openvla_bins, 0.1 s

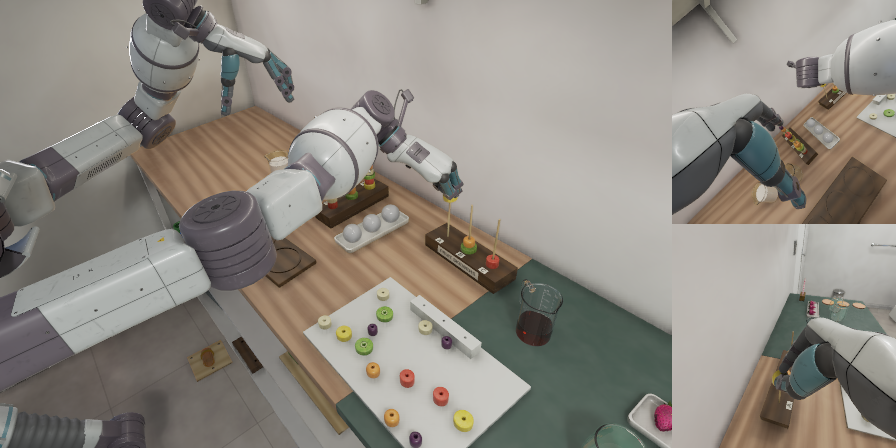R 257 -78 1016, 50 50 71, 54 46 -71, 0, tips 23 45 153, 24 73 154, 9 54 87. L -176 -275 989, 11 79 60, -94 28 -19, 119, tips 22 14 152, 30 -130 154, 6 -130 154. Base. Camera 756, -11 -79 -60

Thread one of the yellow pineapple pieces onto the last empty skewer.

129 134 134 128 128 128 0 128 126 129 128 130 129 128 128 126 128 128 128 128 128 128 255 128 128 128 128 128 128 128 128 128 128 128 128
